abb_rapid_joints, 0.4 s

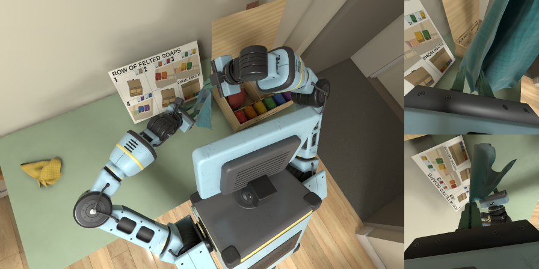R joints 160 22 -77 80 108 -95 162, 507 -48 1261, 40 28 -87, -91 14 -38, 2. L joints 151 37 -106 110 -60 28 171, 516 -15 1073, 25 -80 -55, -96 -29 -1, 26. Torso joints 341. Base. Camera 224 201 1868, 22 -23 -95, -49 -87 10
T_ROB_R: MoveAbsJ [160.3,21.7,-77.3,80.5,108.0,-94.6,162.3], vmax, fine, tool0;
T_ROB_R: g_MoveTo 2.3;
T_ROB_L: MoveAbsJ [150.8,36.7,-105.8,109.7,-60.0,28.1,170.6], vmax, fine, tool0;
T_ROB_L: g_MoveTo 25.6;
Set_torso [340.5];
Set_base [0.0,0.0,0.0];

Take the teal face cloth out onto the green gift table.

T_ROB_R: g_MoveTo 3.6;
T_ROB_L: MoveAbsJ [149.5,37.7,-108.3,111.9,-62.7,25.1,171.0], vmax, fine, tool0;
Set_base [0.1,-0.2,0.0];
